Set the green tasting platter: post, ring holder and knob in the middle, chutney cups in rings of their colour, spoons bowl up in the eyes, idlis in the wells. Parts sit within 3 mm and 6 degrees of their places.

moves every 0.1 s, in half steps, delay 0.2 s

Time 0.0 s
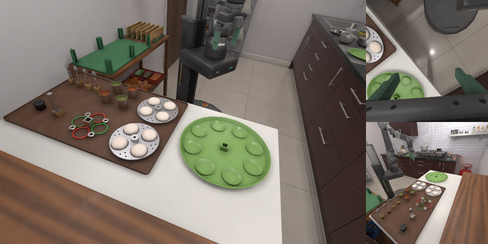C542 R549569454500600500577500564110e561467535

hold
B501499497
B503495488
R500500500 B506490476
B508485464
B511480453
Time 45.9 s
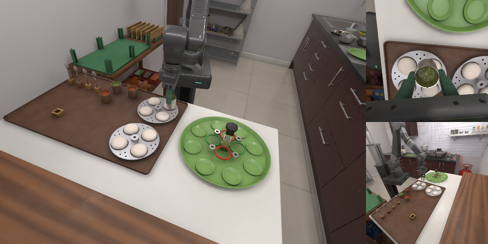C542 R503609405499600500482500402045e519477460

R611496470500506500500
R611496470498506500500
R611496470498506498500
R609496467500506498500
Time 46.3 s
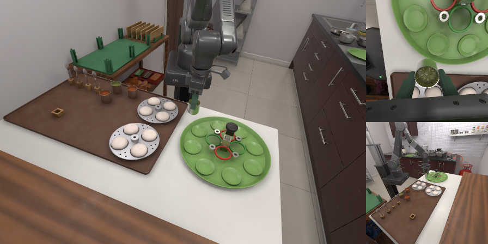C542 R527608399499600500478500402045e530479459

R609496467500506498500
R609498467500506498500
R604500459500506498500
R595504444498506500500
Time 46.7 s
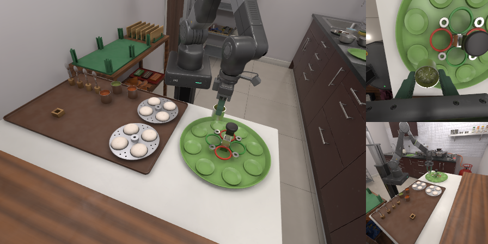C542 R550607392500600500474500404045e541482456

R579510425498506500500
R558514415500506498500
R519518415500504498500
R486520427498504500500
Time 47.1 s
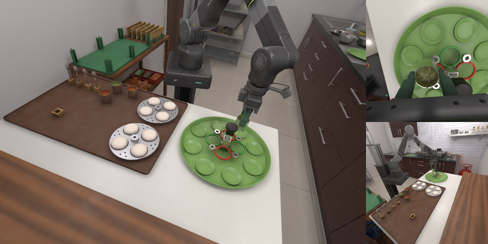C542 R568610377499600501469500405045e551492446

R468516451498504500500
R470510475
R481502492
hold
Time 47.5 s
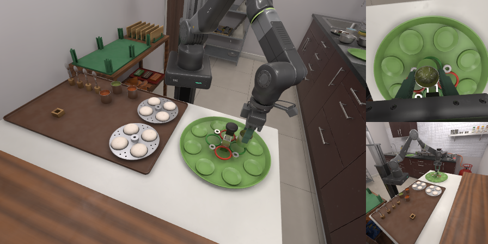C542 R564614365500600500467500406045e550499438

hold
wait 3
R496498502
hold
hold
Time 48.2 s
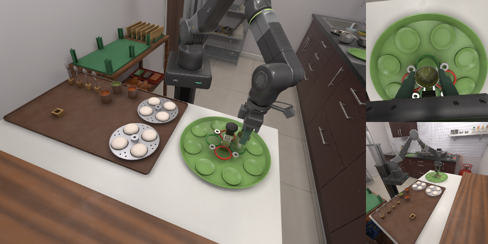C542 R563614365500600500467500406045e550499438

hold
R496506502
R496516502
R496522502
R498524504
